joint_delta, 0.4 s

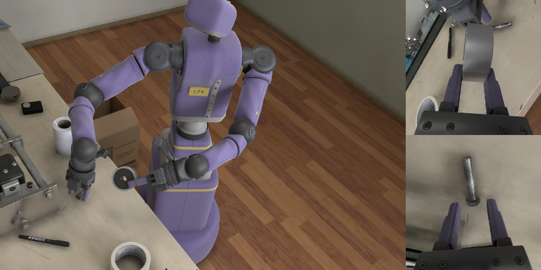R joints 44 61 -30 82 59 -94 35, 381 -385 27, 4 -11 -99, 48 87 -8, 33. L joints 62 -11 -54 57 85 -49 78, 408 -233 107, 1 -92 -40, -67 29 -68, 26. Torso joints 268. Camera 1186 -302 1063, -70 21 -69, 13 98 16

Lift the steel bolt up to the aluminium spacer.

R492490495481491521493500 L499501501501501500499474
